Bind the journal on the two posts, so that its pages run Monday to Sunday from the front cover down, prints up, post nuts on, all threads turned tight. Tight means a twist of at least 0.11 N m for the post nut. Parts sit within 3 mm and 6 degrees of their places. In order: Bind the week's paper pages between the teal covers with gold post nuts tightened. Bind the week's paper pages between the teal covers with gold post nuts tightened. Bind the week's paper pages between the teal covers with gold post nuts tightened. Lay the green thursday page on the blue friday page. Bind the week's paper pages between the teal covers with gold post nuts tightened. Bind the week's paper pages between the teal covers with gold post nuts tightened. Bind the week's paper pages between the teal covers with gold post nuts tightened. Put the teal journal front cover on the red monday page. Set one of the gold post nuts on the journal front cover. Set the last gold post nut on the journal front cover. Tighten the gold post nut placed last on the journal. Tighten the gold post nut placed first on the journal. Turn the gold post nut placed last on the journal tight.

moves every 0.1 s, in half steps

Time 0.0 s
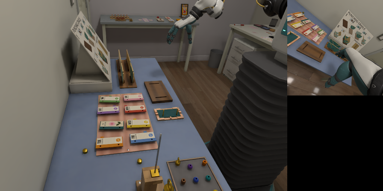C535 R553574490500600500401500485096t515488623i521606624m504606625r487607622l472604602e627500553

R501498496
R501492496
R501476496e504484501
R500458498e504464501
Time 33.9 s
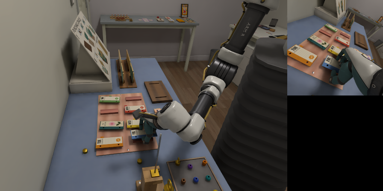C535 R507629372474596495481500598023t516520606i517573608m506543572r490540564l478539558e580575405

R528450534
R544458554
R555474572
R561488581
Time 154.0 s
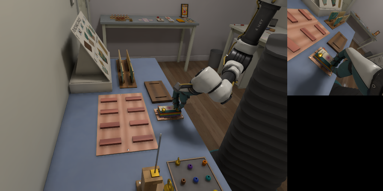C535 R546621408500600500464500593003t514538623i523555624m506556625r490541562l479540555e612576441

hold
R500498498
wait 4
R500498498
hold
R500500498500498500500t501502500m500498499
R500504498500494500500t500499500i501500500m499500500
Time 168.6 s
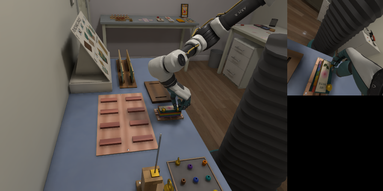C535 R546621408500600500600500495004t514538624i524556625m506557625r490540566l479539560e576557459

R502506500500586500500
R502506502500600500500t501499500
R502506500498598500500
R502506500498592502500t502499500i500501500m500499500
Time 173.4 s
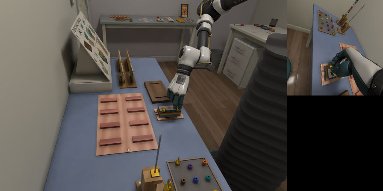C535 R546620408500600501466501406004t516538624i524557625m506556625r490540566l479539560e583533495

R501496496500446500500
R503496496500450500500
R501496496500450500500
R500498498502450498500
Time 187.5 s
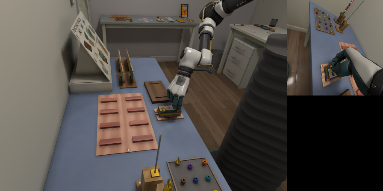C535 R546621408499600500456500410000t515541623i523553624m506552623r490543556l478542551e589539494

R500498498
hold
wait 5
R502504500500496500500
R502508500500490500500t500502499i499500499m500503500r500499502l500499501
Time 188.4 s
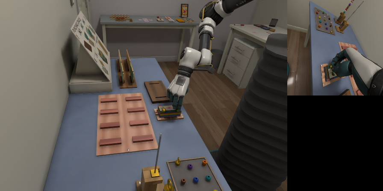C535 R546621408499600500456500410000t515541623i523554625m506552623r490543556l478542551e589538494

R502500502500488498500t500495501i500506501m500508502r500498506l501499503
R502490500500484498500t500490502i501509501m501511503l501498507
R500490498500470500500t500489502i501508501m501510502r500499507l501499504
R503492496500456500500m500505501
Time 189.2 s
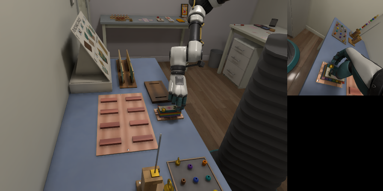C535 R546620408499600501506501400018t515530624i524563625m506564625r490540566l478539558e571524490

R502498498500446498500
R502498498500438500500l501500501
R503498496500432500500
R503498496500422498500
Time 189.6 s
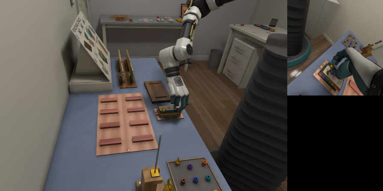C535 R546621409499600500548501412018t515530624i524563625m506564625r490540566l479539559e569529485

R502498498500414498500
R502500498500410500500
R500502498502416500500
R500504498502444500500
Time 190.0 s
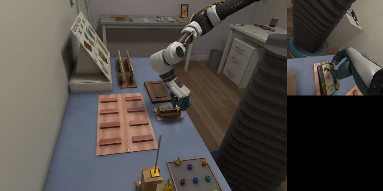C535 R546621408500600499590500457018t515530624i524563625m506564625r490540566l479539559e573548472

R500508498502474500500
R502508502
R502506502
hold
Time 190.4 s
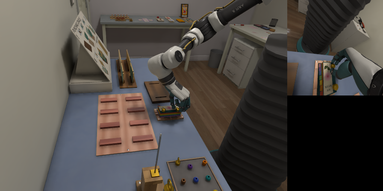C535 R546623408500600499595500468018t515530624i524563625m506564625r490540566l479539559e574552467

R500500498
hold
hold
R500498500502500500500t500505500i500495500m500495500
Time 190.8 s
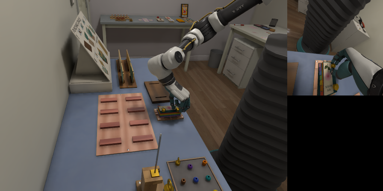C535 R546623408500600500595500468018t515530624i524563625m506564625r490540566l479539559e574552467

R498498500
R500500500i500494500m500494500
R500504500t500504500i499499499m500500499
Rt500501500i499497499m500498499
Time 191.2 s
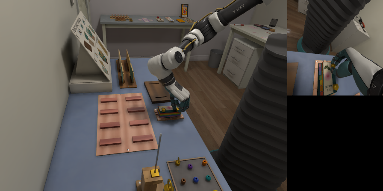C535 R546623408500600500595500468011t515534625i524560626m506560626r490540566l479539559e574553466

R498504502500504500500t501511496i498493498m500494497r500500499l500500499
R500504500500522500500t502520492i498487496m499488495r500500497l500500497
R500504502500540500500t503526488i497484494m499485493
R500504502500548502500r500500497l501500497
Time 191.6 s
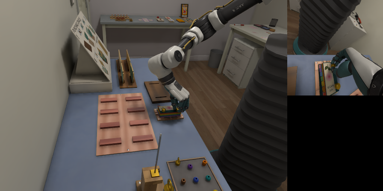C535 R546623408500600500589500455007t514537624i524558625m505559625r490540563l479539557e574549470

R500502500500552502500r500500497
R500502500500552502500l501501498
R500502500500552500500t506524489r500500497l500500498
R500502500500552500500
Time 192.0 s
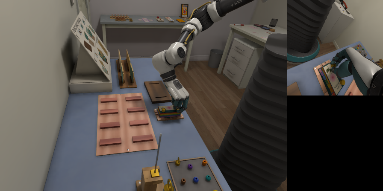C535 R546623409500600500567500426006t512537623i524557625m505559625r490540560l479540554e572540479

R500502500502552502500m500485493r500501497l500500498
R500502500502552502500
R500502500500548502500t508525489r500501498l500501498
R498502500500530502500
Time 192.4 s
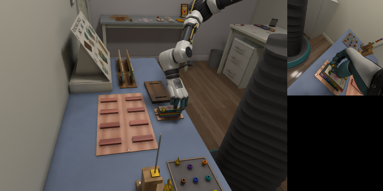C535 R546623409500600500536500407006t512537623i524557625m506560626r490541557l479540552e571531486

hold
R496502499502504500500t508525489r499501499l500501499
hold
hold
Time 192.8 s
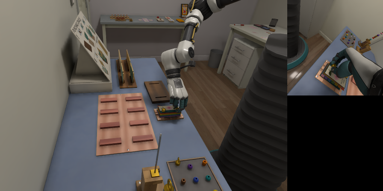C535 R546623409500600500531500405006t513537623i524557625m506560626r490542556l478541551e571531487

R498500500500496502500t506519493i498491497m500488495r500501500
R498498500500494502500t502507498i499497499m500496498
R498496498502494500500t499499500i500501500m500501500r500499500
R499492496502494500500t499497500i500503500m500503500r500499500
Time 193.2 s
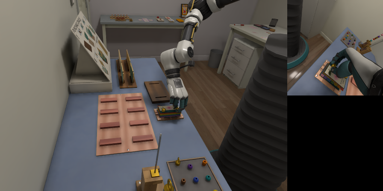C535 R546623409500600500534500406009t514536624i525558625m506561626r490542556l478542551e571530486

R499484496500492500500t500497500i500503500m500503500
R501478496500492500500
R503484496
Rt500499500i499501500r500500503l500499503
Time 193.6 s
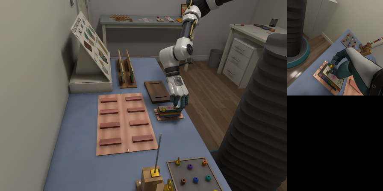C535 R546620409500600500539500408014t514533624i525561625m506564626r490541556l478542551e568526486

R502496498t501498501i499501500r500499504
Ri499501500r500499507l501498506
Rm500499499l501499503
R502498498500494500500i500501500r500500504
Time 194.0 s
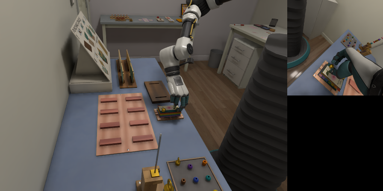C535 R546620409500600500539500408017t514531625i524562625m506564626r490540563l479539556e568526486

R503500496502464500500r500500502l500500502
R501500496502432500500r500500502
R501498494500416500500
R501498496500410500500l500500502
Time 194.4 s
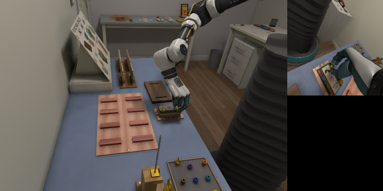C535 R546620408499600500572501431017t514531625i524563625m506563625r490540566l478539558e571539479

R500502498500416500500
R502506498502444498500l501500501
R502508498502474498500
R500506500
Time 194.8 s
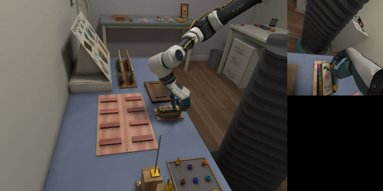C535 R546622408500600500594500467017t514531625i524563625m506563625r490540566l479539559e574552467

R500504500
R502502500
hold
hold
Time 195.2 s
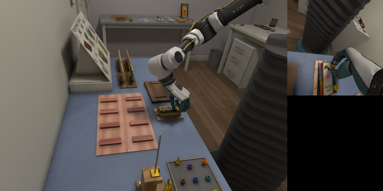C535 R546623408500600500595500468017t514531625i524563625m506563625r490540566l479539559e574552466

Rt501502500i500499500m500499500
R498498500t501506500i500495500m500496500
R496498499m500496500
R498502500t500506500i500495500m500495500
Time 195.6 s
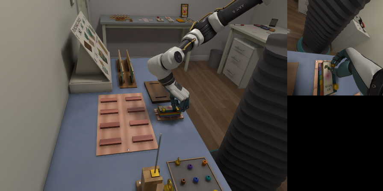C535 R545623408500600500595500468011t515535625i524561626m506560626r490540566l479539559e574552466

R500504500t500502499i499498499m500499499
Rt501511496i498493497m500495497r500500499l500500499
R500506500500504500500t502522491i498488495m500490495r500500497l500500497
R500504500500522500500t503528488i497484494m499487494
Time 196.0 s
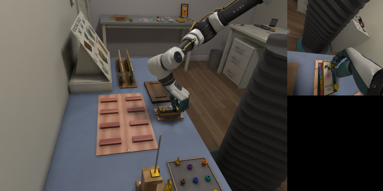C535 R545623408500600500594500465007t515537624i524560625m506559624r490540564l479539557e574552466

R502504500500540500500r500500497l501500497
R502504500500548500500r500500497
R502504500500550502500t505525489l501501498
R502502498500552502500t507525489r500500497l500500498
